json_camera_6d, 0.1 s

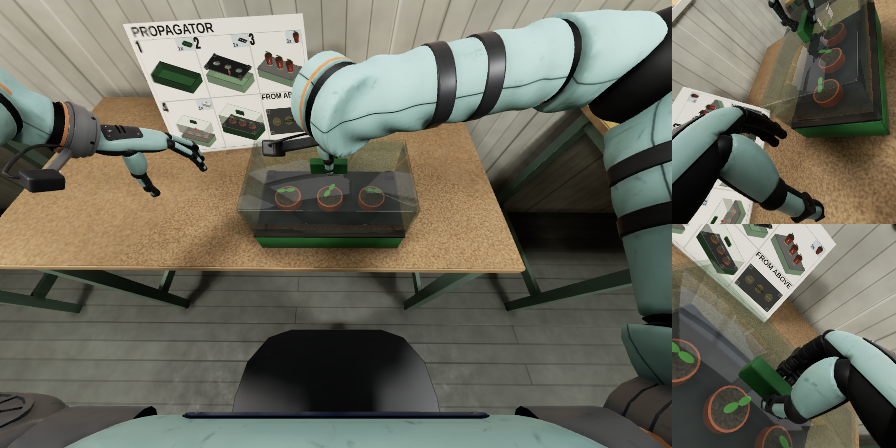R -12 -113 418, -1 48 88, 0 -88 48, 15, tips 12 24 105, 17 52 106, 3 52 105. L -277 -82 393, 0 49 87, -71 61 -34, 72, tips 13 3 104, 18 -82 105, 4 -82 105. Base. Head 0 50. Camera 494, 0 -49 -87
{"right": {"position": [-0.012, -0.113, 0.418], "rotation": [-1.000, -0.003, -0.011, -0.003, -0.875, 0.484], "gripper": 0.015, "thumb": [0.012, 0.024, 0.105], "index": [0.017, 0.052, 0.106], "middle": [0.003, 0.052, 0.105]}, "left": {"position": [-0.277, -0.082, 0.393], "rotation": [0.700, 0.622, -0.350, -0.714, 0.610, -0.343], "gripper": 0.072, "thumb": [0.013, 0.003, 0.104], "index": [0.018, -0.082, 0.105], "middle": [0.004, -0.082, 0.105]}, "base": [0.000, 0.000, 0.000], "head": [0.000, 0.868]}

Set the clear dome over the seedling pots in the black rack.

{"right": {"position": [-0.012, -0.112, 0.418], "rotation": [-1.000, -0.003, -0.012, -0.003, -0.875, 0.483], "gripper": 0.026, "thumb": [0.012, 0.016, 0.105], "index": [0.017, 0.060, 0.106], "middle": [0.003, 0.060, 0.105]}, "left": {"position": [-0.277, -0.082, 0.393], "rotation": [0.700, 0.622, -0.350, -0.714, 0.611, -0.343], "gripper": 0.073, "thumb": [0.013, 0.003, 0.104], "index": [0.018, -0.082, 0.105], "middle": [0.003, -0.082, 0.105]}, "base": [0.000, 0.000, 0.000], "head": [0.000, 0.869]}
